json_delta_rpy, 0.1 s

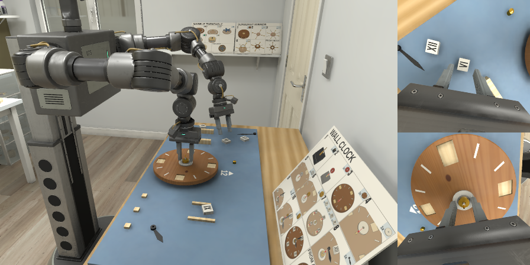R 486 -107 67, 0 0 -100, -99 10 0, 34. L 623 170 67, 23 -25 -94, -75 -66 0, 46. Camera 655 -991 566, -12 91 -40, 99 13 0

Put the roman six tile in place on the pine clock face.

{"right": {"position": {"x": 4.5, "y": -10.5, "z": 4.5}, "rotation": {"roll": -0.7, "pitch": -0.1, "yaw": 3.1}, "grip": 0.42}, "left": {"position": {"x": 1.6, "y": -2.0, "z": -6.8}, "rotation": {"roll": -0.2, "pitch": -0.2, "yaw": 0.0}}}
